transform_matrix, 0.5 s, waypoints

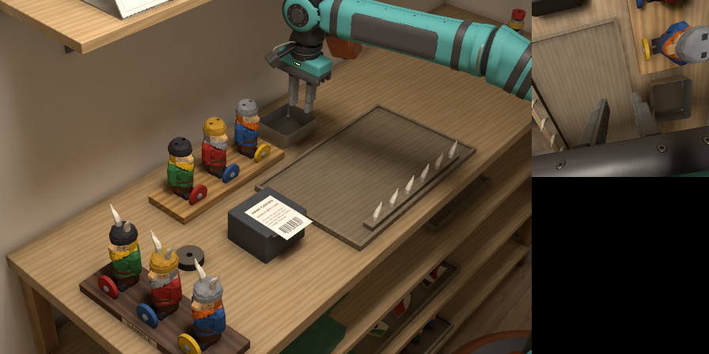R 702 175 184, 1 0 -100, 99 11 1, 31. Base. Camera -241 1190 1043, 57 -55 -61, -68 -73 3
matrix: -0.107 0.994 0.008 0.702 0.994 0.107 0.003 0.175 0.002 0.008 -1.000 0.184; gripper: 0.031
base: 0.000 0.000 0.000

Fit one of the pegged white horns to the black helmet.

matrix: -0.107 0.994 0.006 0.519 0.994 0.107 0.000 0.085 0.000 0.006 -1.000 0.122; gripper: 0.025
